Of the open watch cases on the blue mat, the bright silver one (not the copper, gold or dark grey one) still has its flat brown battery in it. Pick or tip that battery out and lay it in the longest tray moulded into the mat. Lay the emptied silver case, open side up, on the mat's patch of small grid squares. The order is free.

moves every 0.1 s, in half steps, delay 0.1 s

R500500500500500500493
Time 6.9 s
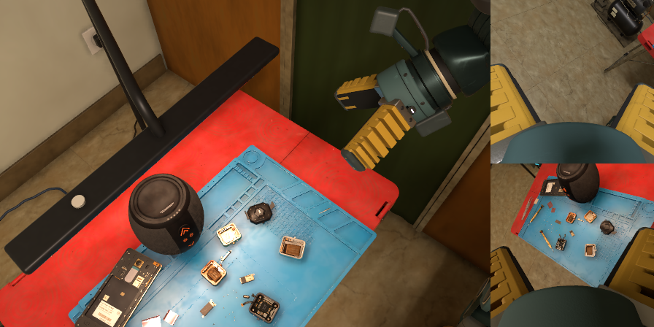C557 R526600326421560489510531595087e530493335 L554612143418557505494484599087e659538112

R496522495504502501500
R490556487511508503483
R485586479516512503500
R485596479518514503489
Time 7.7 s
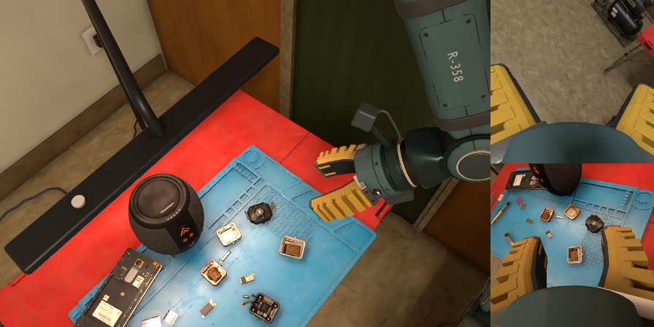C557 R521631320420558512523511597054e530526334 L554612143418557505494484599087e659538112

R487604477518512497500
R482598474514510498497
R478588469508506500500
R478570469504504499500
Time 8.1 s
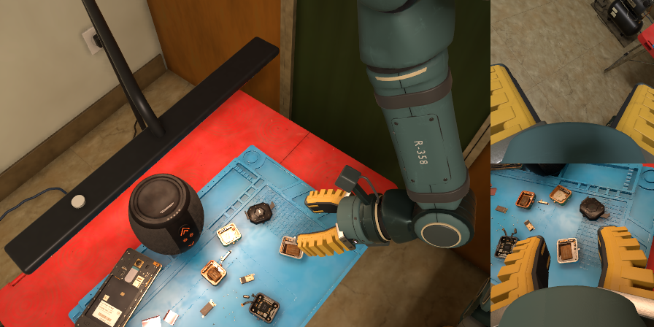C557 R517652314421557523529501596049e531547326 L554612143418557505494484599087e659538112

R485544478
R495518489501502497500
R499504498
R500500500500500500500
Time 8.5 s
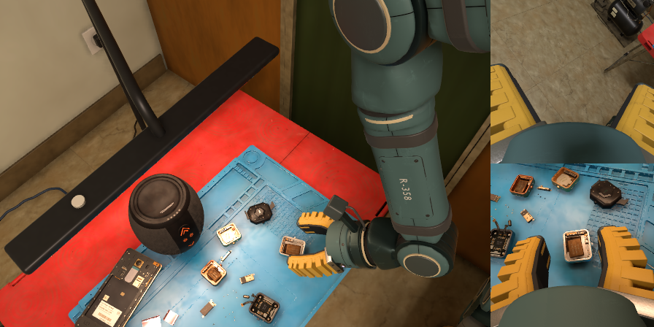C557 R515657311422558525531500595049e531552323 L554612143418557505494484599087e659538112

hold
hold
R499502503
R495510504
R493516504
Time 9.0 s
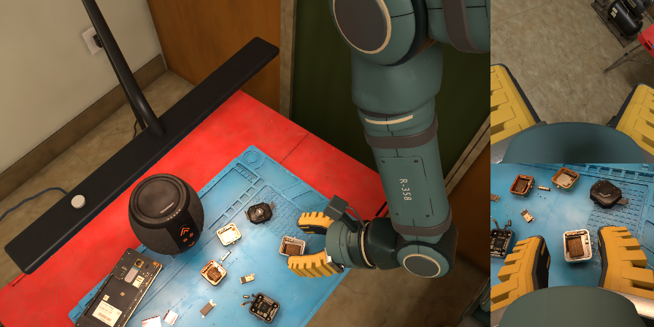C557 R515658312422557525531500595049e531552323 L554612143418557505494484599087e659538112

R490518503
R492518502
R496520501
R500518500
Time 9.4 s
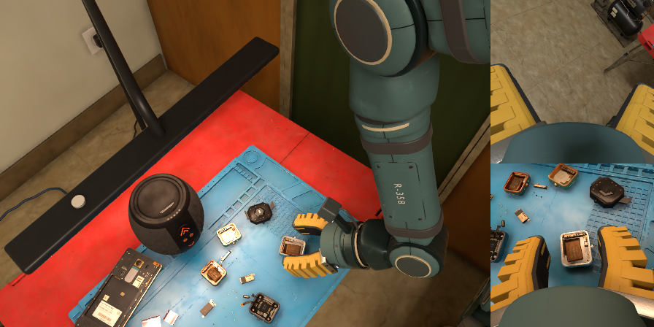C557 R513662312422557525530500595049e531555322 L554612143418557505494484599087e659538112

R500512500
R500508500
R500506500
hold
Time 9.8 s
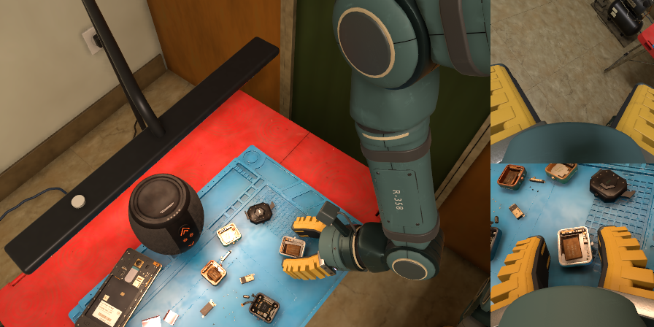C557 R513664312422557525530500595049e532556321 L554612143418557505494484599087e659538112

hold
R500504500500500500490
R500504500500500500490
R500504500500500500490
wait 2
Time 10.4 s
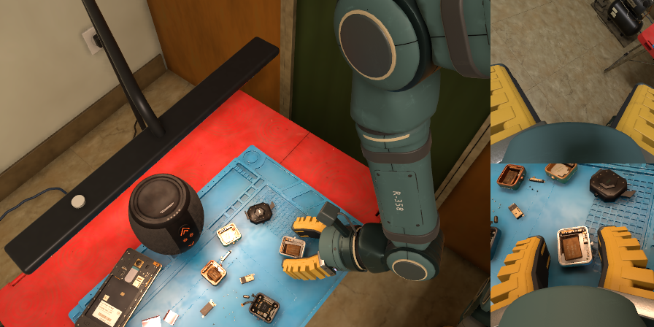C557 R513664312422557525530500595049e532557321 L554612143418557505494484599087e659538112

R500504500499500498490
R501504504499500498485
hold
R501504504502500499500
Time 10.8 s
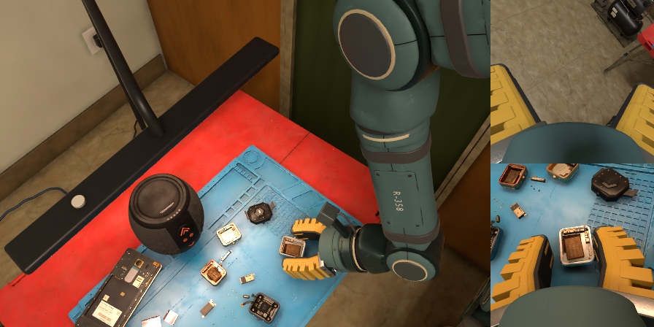C557 R513664312422557524530501595042e532556321 L554612143418557505494484599087e659538112

hold
hold
hold
R499502498500500500493
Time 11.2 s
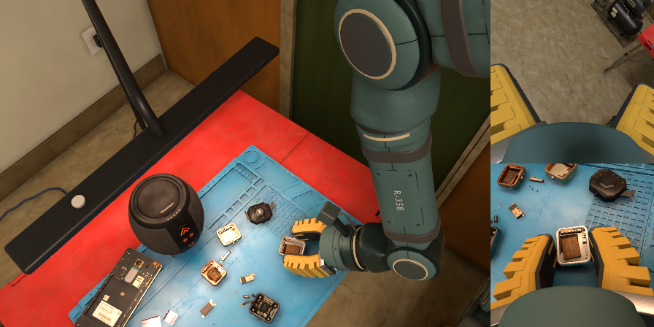C557 R513664312422557525530500595034e532556321 L554612143418557505494484599087e659538112

R499494498500500500504
R497480499500500500504
R494460502
R495450504
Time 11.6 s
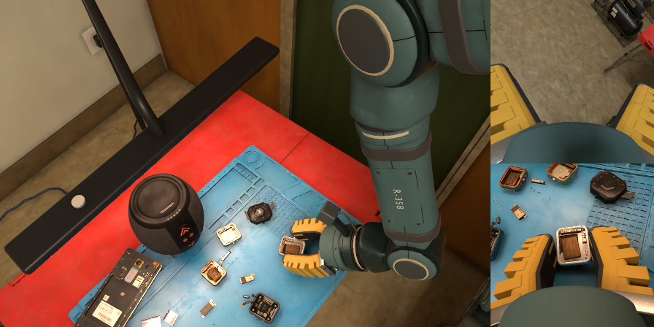C557 R513661312422557525530500595033e531553322 L554612143418557505494484599087e659538112

R495466504
hold
hold
R500500500
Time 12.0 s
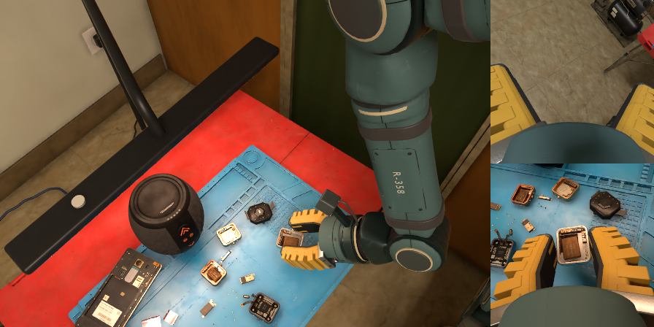C557 R512656313422557525530500595033e529549324 L554612143418557505494484599087e659538112

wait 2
R498498501497502499500
R490494509485510498500
R481488519470518499500
R475484527460526500500
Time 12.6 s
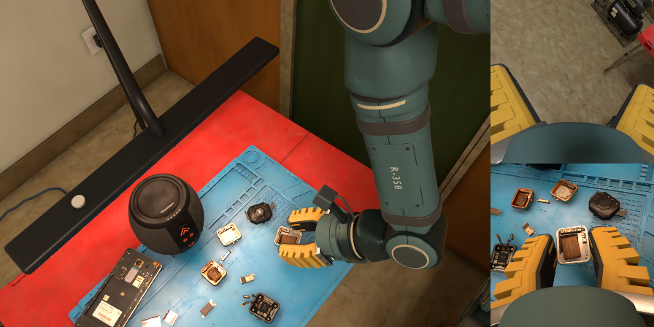C557 R510654314424560524537509593033e530546326 L554612143418557505494484599087e659538112

R474484529456532501500
R472486530453536502500
R470488530450540501500
R468490533450542501500
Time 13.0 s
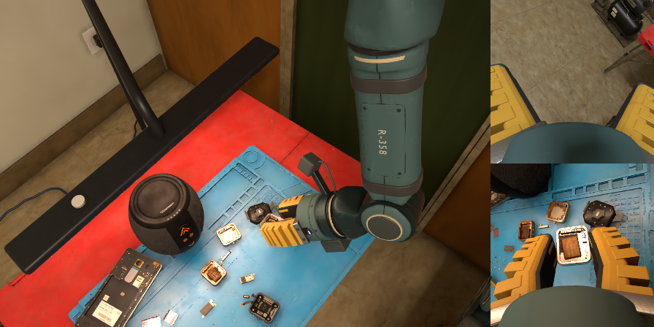C557 R504651321429567522558538572033e533537332 L554612143418557505494484599087e659538112

R466492534449546503500
R466494534447550506500
R466496534447552506500e522484516
R467502535447552506500e509490508
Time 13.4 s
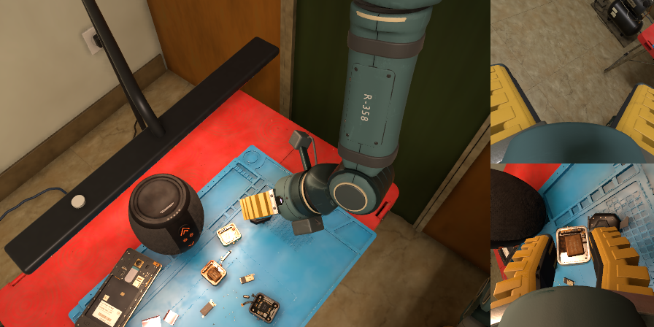C557 R497650328434572520574560530033e539533337 L554612143418557505494484599087e659538112

R465506534447554506500e498494501
R465506536448556508500e497498499
R466506534452554507500e490500495
R470510532452554507500e494506495
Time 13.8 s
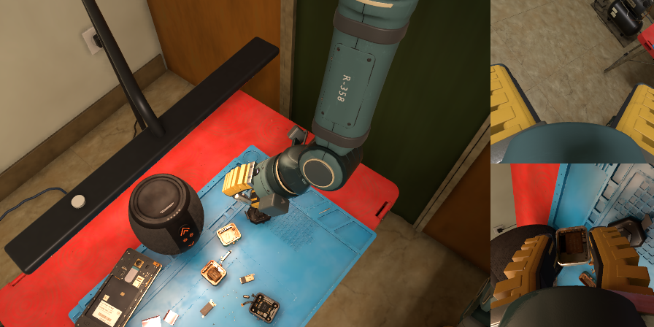C557 R490651335437576517572565477033e538532336 L554612143418557505494484599087e659538113

R469510529452556509500e494508495
R475512527454556508500e496512495
R477510522454556508500e496512495
R484510516457554509500e506514498
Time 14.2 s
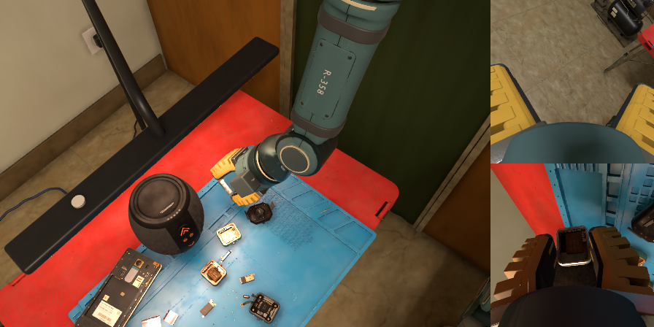C557 R485654341439578516550554432033e537535335 L554612143418557505494484599087e659538112

R487510510457554511500e510518499
R489512505459552511500e510518497
R491512505461550510500e510518497
R492512502464548511500e505518496
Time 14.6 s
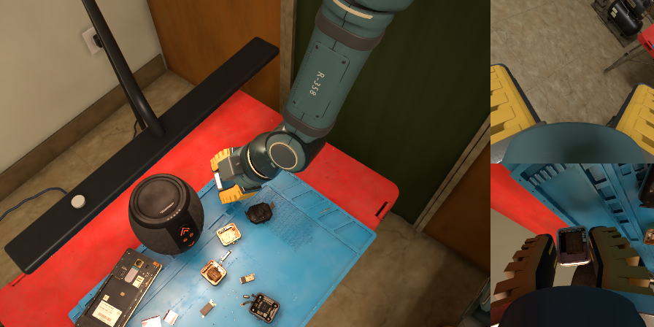C557 R482656342439578516516532407033e539538335 L554612143418557505494484599087e659538113

R492512502464546511500e512522498
R491512499466544511500e523526499
R494512500470538511500
R499510498480528517500
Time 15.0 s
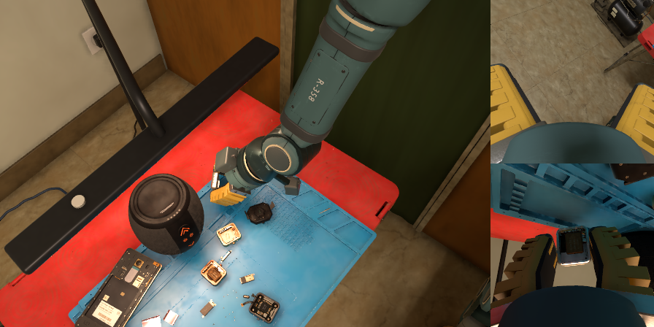C557 R481659342439577517487511401033e542542335 L554612143418557505494484599087e659538112

R504508499488518521500
R506504498495512523500
R504502499500506521500
R504500499503502518500
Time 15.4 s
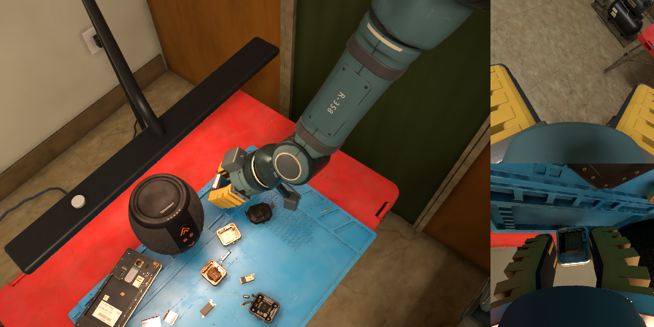C557 R481660342430568519474500404033e553551334 L554612143418557505494484599087e659538113

R504502499503500516500
R504502501504500513500
R502502499504500513500
R502502499
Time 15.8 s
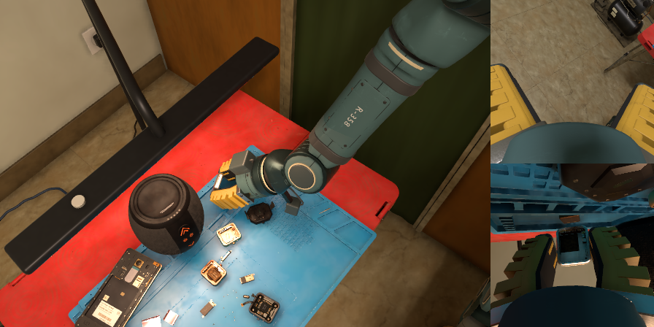C557 R482660342423560521473500404033e558556333 L554612143418557505494484599087e659538113

hold
hold
hold
R505488496517486495500
R510478493536472489500e474460518
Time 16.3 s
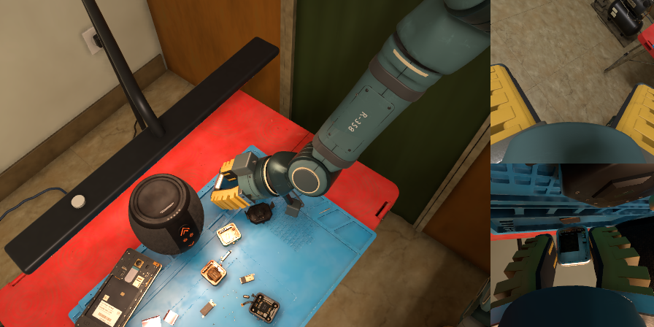C557 R482660342422559522474501403033e558555333 L554612143418557505494484599087e659538113

R516472491552460484500e441442518
R517476488559456482500e425440509
R521480487567450481500e431450501
R526486483573446479500
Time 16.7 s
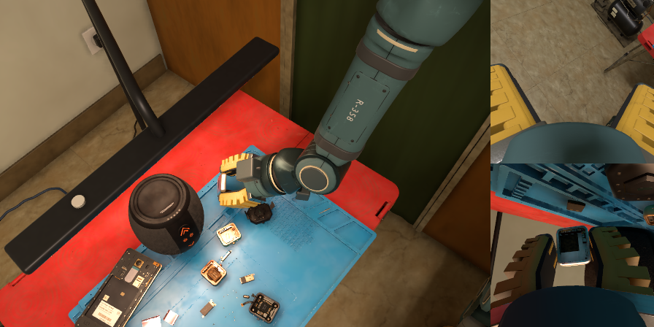C557 R485656340423560521499533406033e549546335 L554612143418557505494484599087e659538112

R532494482575444479500
R535498479577442478500
R537502478577442478500
R539502477577442478500
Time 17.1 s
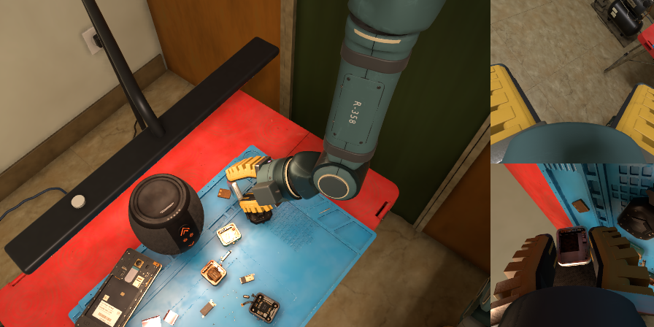C557 R493654336423560523543575449033e537541333 L554612143418557505494484599087e659538112

R540502475579442477500e466504479
R540502475579442477500
R540504475577444478500
R540504475577444478500
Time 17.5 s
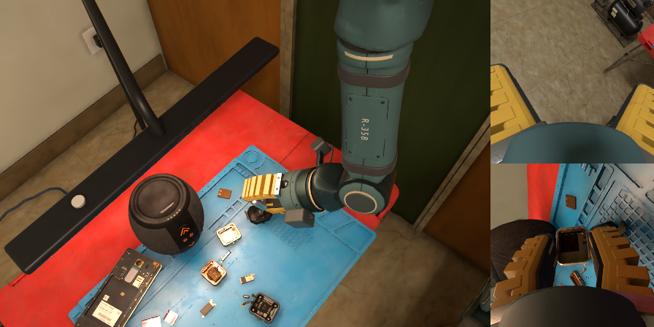C557 R501654331423560524564575516033e529542328 L554612143418557505494484599087e659538112

R540506475579442477500
R539506477576444476500e475524468
R535514479573448477500e497526482
R532518482566454482500e512530492
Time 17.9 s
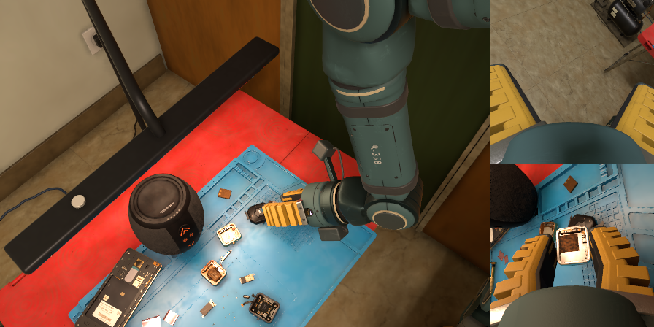C557 R508655326423559525557545569033e524545322 L554612143418557505494484599087e659538112

R527524485554462485500e517532495
R519526488544468486500e520530496
R510526493527480492500e520524498
R505524496e521522500
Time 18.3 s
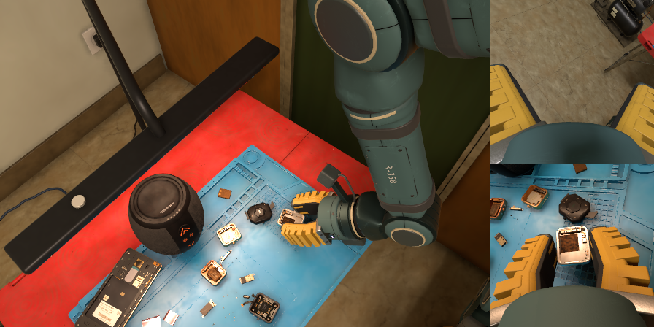C557 R514660323423558527535503594033e528552321 L554612143418557505494484599087e659538112

R502520499504498499500e516518499
R502516499
R500508500
R500504500
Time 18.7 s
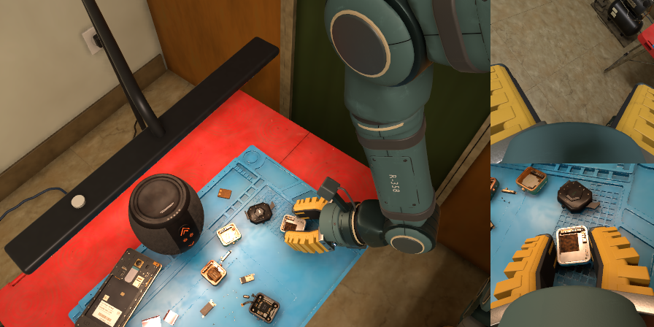C557 R514664322423557527533500594033e530555320 L554612143418557505494484599087e659538113

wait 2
R500504500498500501515
R500502500
R502486499
R506468498496502499521
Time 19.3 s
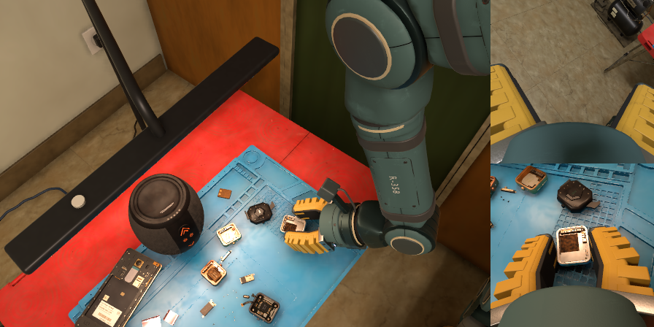C557 R514664322423557527533499594033e530555320 L554612143418557505494484599087e659538113

R511450496497500499500
R521444493497500497523
R531440490498500492500
R540438487496500489520
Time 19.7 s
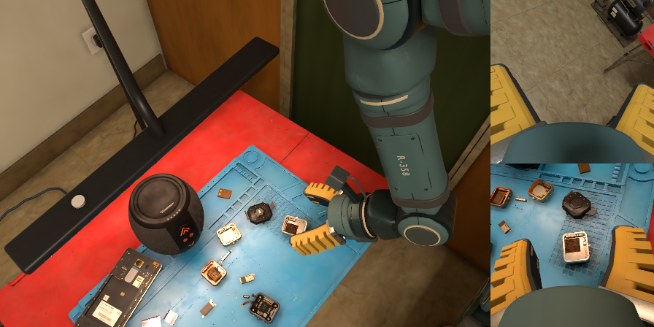C557 R519652321425560526533500594068e527545325 L554612143418557505494484599087e659538113

R548436485495500485500
R548444485493500485500
R531464490495500489500
R509488495499500496500
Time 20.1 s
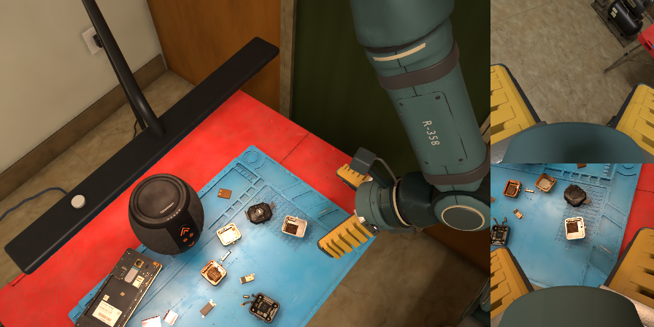C557 R527641318431568524533501594087e525534328 L554612143418557505494484599087e659538113

R499500498
hold
hold
hold
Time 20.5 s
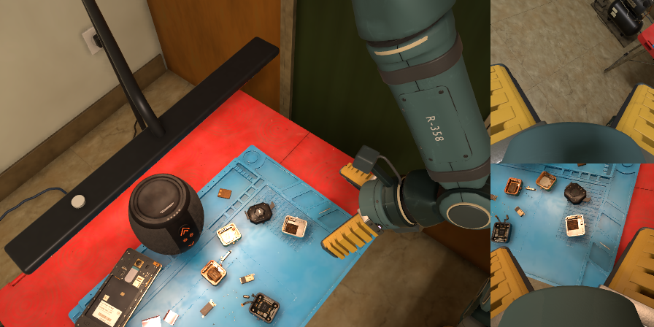C557 R527641318431568524533500594087e525534328 L554612143418557505494484599087e659538113

hold
hold
hold
hold
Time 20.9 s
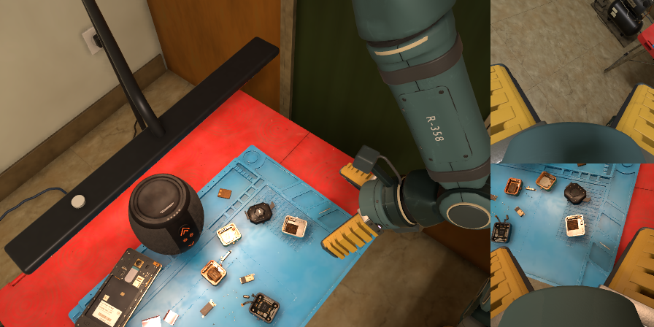C557 R527641318431568524533500594087e525534328 L554612143418557505494484599087e659538113

hold
hold
hold
hold
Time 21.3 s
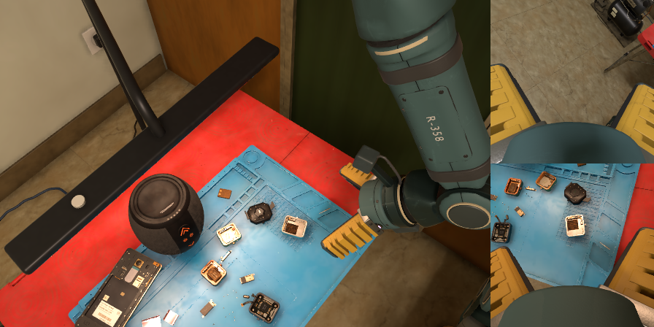C557 R527641318431568524533500594087e525534328 L554612143418557505494484599087e659538113

done
